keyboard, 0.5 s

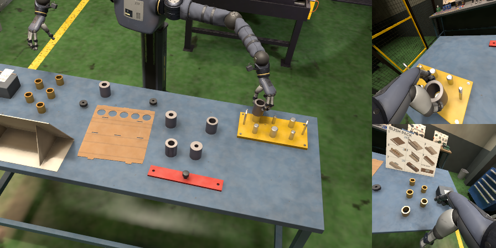R -680 1176 1680, 24 96 -17, -57 0 -82, 96, tips 15 -12 123, 21 106 124, 4 106 125, -13 107 122, -28 104 102. L 423 1248 1344, -23 96 -18, -65 -1 76, 48, tips 15 -14 124, 24 -76 125, 6 -78 126, -10 -43 56, -22 -42 51. Base. Camera 1371, 4 72 69, 100 -5 0

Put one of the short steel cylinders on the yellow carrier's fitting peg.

L> f9 l1 x15
